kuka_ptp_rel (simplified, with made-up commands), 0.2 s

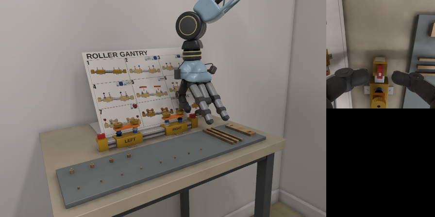R joints 63 64 39 80 -46 52 -141, 661 -506 50, 0 1 -100, -63 78 1, 34, tips 0 -30 158, 30 121 160, 0 28 160, -30 122 160. Torso joints 620. Camera 618 261 272, 18 -95 -26, -98 -17 -5

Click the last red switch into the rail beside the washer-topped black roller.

GRIP(48.3)
SET_thumb({thumb_x 0.0, thumb_y -1.4, thumb_z -0.6})
SET_index({index_x 0.0, index_y 0.9, index_z -0.6})
SET_middle({middle_x 0.0, middle_y 2.4, middle_z -0.2})
